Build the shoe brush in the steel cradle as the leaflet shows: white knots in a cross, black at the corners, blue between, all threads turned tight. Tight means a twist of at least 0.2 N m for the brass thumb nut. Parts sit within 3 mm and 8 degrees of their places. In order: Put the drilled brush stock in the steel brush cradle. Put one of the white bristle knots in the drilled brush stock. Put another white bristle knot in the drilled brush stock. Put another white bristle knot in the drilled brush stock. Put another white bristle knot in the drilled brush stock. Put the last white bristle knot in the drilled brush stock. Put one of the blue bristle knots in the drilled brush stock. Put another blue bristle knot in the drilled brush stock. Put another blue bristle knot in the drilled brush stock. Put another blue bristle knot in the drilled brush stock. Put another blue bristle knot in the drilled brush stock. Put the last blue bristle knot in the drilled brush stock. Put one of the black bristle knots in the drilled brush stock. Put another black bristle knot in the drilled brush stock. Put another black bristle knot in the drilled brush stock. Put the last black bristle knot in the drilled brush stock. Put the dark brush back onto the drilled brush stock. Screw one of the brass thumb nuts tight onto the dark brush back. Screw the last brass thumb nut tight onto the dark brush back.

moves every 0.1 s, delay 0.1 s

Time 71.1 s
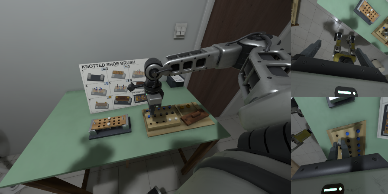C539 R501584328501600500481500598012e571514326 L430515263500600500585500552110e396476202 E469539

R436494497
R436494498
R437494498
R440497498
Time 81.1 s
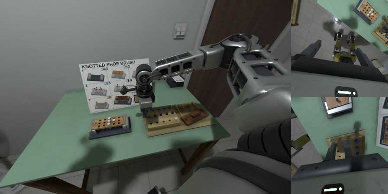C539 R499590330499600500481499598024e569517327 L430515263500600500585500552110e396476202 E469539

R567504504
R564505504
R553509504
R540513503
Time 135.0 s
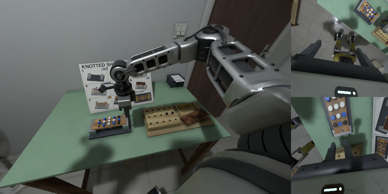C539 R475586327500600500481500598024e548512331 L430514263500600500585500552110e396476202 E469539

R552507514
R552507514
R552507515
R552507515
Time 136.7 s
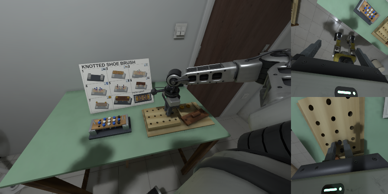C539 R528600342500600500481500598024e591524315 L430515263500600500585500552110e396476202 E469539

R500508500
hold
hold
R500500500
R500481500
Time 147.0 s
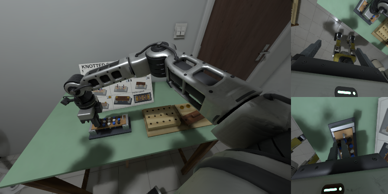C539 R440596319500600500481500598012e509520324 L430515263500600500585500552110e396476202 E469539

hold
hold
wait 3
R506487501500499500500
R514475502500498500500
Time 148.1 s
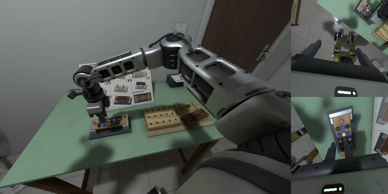C539 R449588320500600501478499598024e522515328 L430515263500600500585500552110e396476202 E469539

R561499510499496499500
R561500510499496499500
R562501510500497499500e561499495
R562501510500497499500e562500489
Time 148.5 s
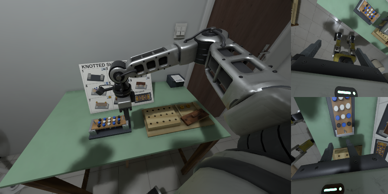C539 R475586325499600500473500596041e548513331 L430515263500600500585500552110e396476202 E469539

R562501510500496499500
R562500510500496499500
R562500510499497499500
R562501510499497499500
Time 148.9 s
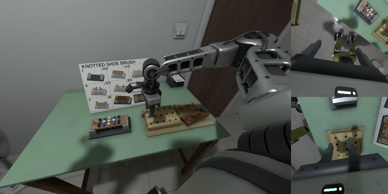C539 R505585330499600501468499595041e576515324 L430514263500600500585500552110e396476202 E469539

R562501510500496499500
R562501510500496499500
R562501510500497499500
R562501511500497499500
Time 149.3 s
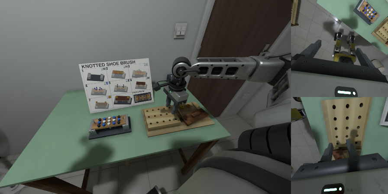C539 R532585334499600500463500593041e599525308 L430514263500600500585500552110e396476202 E469539

R560504510500496499500
R557509509500497499500
R545516507500498499500e510515474
R530521505500498499500e506510483
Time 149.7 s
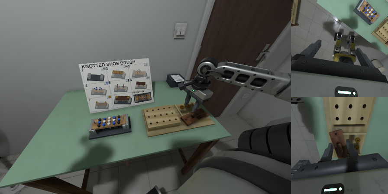C539 R554586338499600500459499591041e611534290 L430514263500600500585500552110e396476202 E469539

R516519503e503504491
R507514501e501501497
R502507501
hold
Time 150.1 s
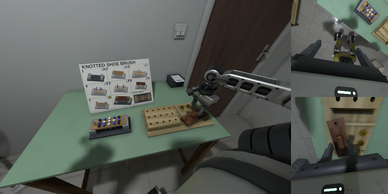C539 R566595340500600500457499590041e613537285 L430515263500600500585500552110e396476202 E469539

R500500500
hold
hold
R500508499
R499517498
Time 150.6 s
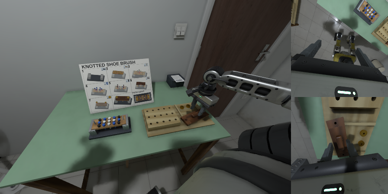C539 R566596340500600501457499590041e613537285 L430515263500600500585500552110e396476202 E469539

R499520499
R500520500
R501514500
R500506500500500500460
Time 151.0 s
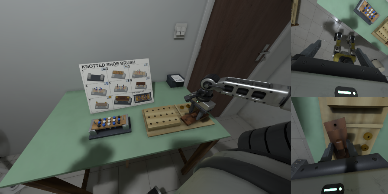C539 R566605339500600500457500590041e613536286 L430515263500600500585500552110e396476202 E469539

R499501500500500500460
R500500500500500500473
hold
R500498500
R500489500
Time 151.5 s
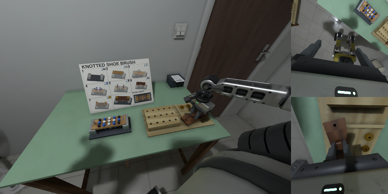C539 R566605339500600500457500590021e612536286 L430515263500600500585500552110e396476202 E469539

R500478500
R500467500
R497460500
R485462498499501500500
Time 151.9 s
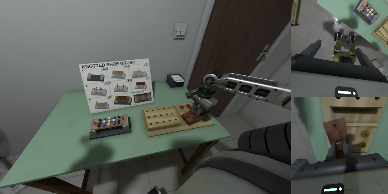C539 R566599339500600500457500590021e613536285 L430515263500600500585500552110e396476202 E469539

R470470496499502500500
R453481495500503500500
R440490494500503500500
R435496492500503500500
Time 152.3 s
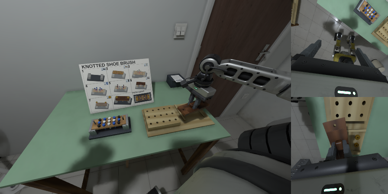C539 R553583338500600500459500591021e610532293 L430515263500600500585500552110e396476202 E469539

R435499492500504501500
R435500492500504501500e456477545
R435500493500504501500e450476542
R435499493500504501500e445479537
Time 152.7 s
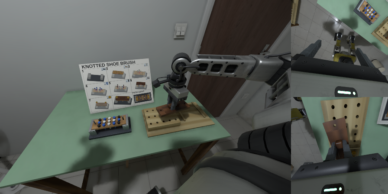C539 R528582335500600500464500593021e594522313 L430515263500600500585500552110e396476202 E469539

R435499492500503501500e439484532
R435499493500503501500e437488526
R434500493500504501500e436492520
R434500493500504501500e434493513
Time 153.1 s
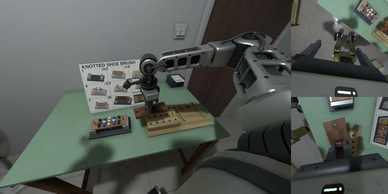C539 R500582331501600500469500595021e567515328 L430515263500600500585500552110e396476202 E469539

R434499494500504501500
R435499493501504501500
R437501493501503501500
R445504495500503501500
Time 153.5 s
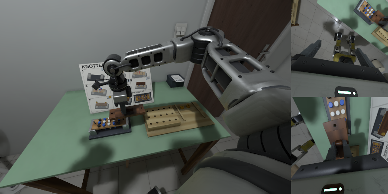C539 R468582327501600500475500597021e538513331 L430515263500600500585500552110e396476202 E469539

R456507497500503501500
R471510498
R484511500501501501500
R494507501
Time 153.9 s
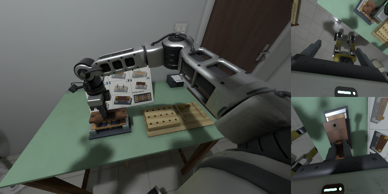C539 R449584324500600500479500598021e519516328 L430515263500600500585500552110e396476202 E469539

hold
R500500501
hold
hold
R500503501
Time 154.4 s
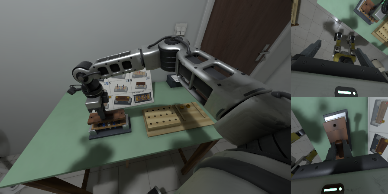C539 R447586325500600500479500598021e518517327 L430515263500600500585500552110e396476202 E469539

R499506501
R499507500
R500506499
R501504500
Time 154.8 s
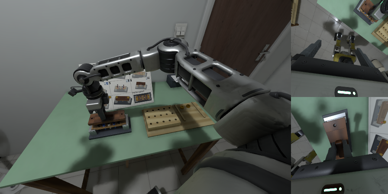C539 R447589325500600500479500598021e517518327 L430515263500600500585500552110e396476202 E469539

R500502500
hold
hold
hold
R500505500
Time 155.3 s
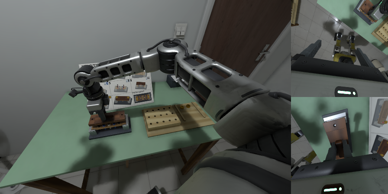C539 R447590325500600500479500598021e517519327 L430515263500600500585500552110e396476202 E469539

R500511500
R500513500
R500511500
R501507500
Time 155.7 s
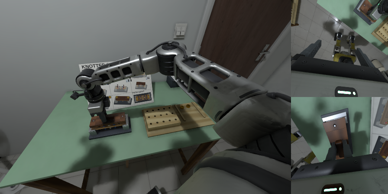C539 R447593325500600500479500598021e517521327 L430515263500600500585500552110e396476202 E469539

R500504500
R500502500
hold
hold
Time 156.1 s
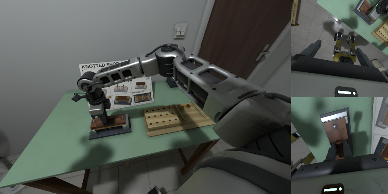C539 R447595325500600500479500598021e517522327 L430515263500600500585500552110e396476202 E469539

R500501500500500500518
hold
hold
hold
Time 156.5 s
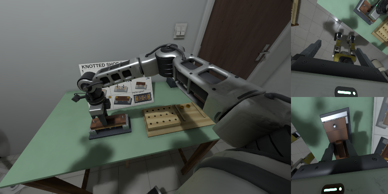C539 R447596325500600500479500598039e516522327 L430515263500600500585500552110e396476202 E469539

R500493500
R500481500
R509475503
R524479508500498500500
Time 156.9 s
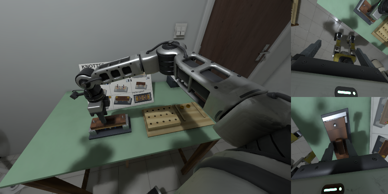C539 R447590325500600500479500598039e517520327 L430515263500600500585500552110e396476202 E469539

R541487514500496500500e540487509
R554496518499495500500
R561502520499494500500
R563504521500494500500
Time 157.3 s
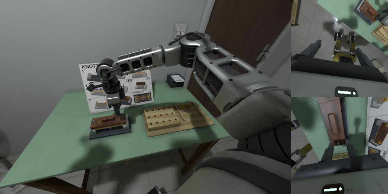C539 R467586332499600500473500596039e534516331 L430515263500600500585500552110e396476202 E469539

R563505521500495499500
R563505520500495499500
R563505520500494499500e556504486
R563505521500494499500e553506482
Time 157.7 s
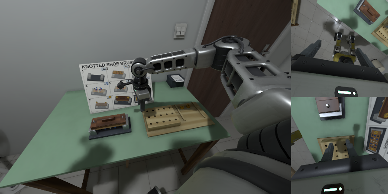C539 R491588340499600500466500594039e561518330 L430515263500600500585500552110e396476202 E469539

R562504521500495500500e551508478
R562505521500495500500
R562505520500494499500
R562505520500494499500
